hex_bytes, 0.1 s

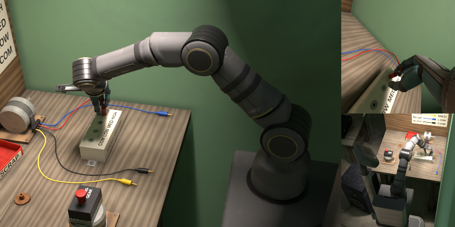R -198 873 1134, -1 100 1, 20 -1 98, 26, tips 13 20 104, 17 59 105, 4 58 105. Base. Camera 960, 0 62 78, 100 0 0

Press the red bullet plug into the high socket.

7CF82174C800800800A65800800800800800800800800800800800800
